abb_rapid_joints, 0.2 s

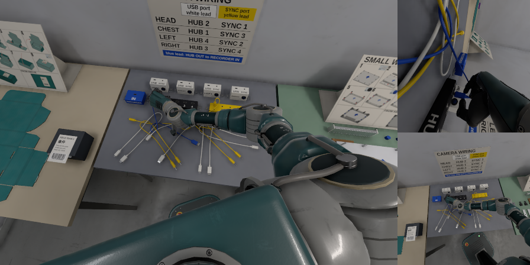R joints 40 21 -81 68 -47 -32 40, 651 -9 52, 83 -30 -47, 39 92 10, 6, tips 18 32 107, 18 62 108, 6 44 72, -10 40 64, -21 40 59. Torso joints 842. Base. Head -18 65. Camera 111 -21 741, 39 -13 -91, -31 -95 0
MoveAbsJ [39.7,20.9,-80.8,68.5,-46.9,-32.2,40.1], vmax, fine, tool0;
g_MoveTo 6.1;
Set_thumb [17.6,31.7,106.6];
Set_index [17.9,62.0,107.7];
Set_middle [6.2,43.7,71.9];
Set_ring [-9.7,40.3,64.5];
Set_little [-21.1,39.6,58.7];
Set_torso [842.4];
Set_base [0.0,0.0,0.0];
Set_head [-18.1,65.4];

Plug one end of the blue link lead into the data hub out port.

MoveAbsJ [41.7,21.4,-82.1,70.2,-40.7,-33.3,34.6], vmax, fine, tool0;
g_MoveTo 7.2;
Set_thumb [17.8,31.3,106.9];
Set_index [17.8,62.3,107.9];
Set_middle [5.7,43.5,73.7];
Set_ring [-9.7,40.3,66.1];
Set_little [-21.1,38.8,59.4];
Set_base [0.0,-0.1,0.0];
